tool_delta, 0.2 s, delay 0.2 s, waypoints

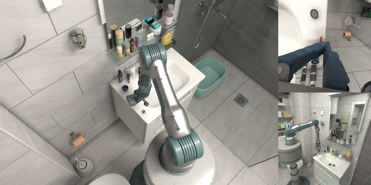R -5 1369 676, -24 96 10, -88 -18 -44, 0. Camera 2272, 2 88 48, 100 -2 0

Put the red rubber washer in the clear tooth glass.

R495502506500500500530
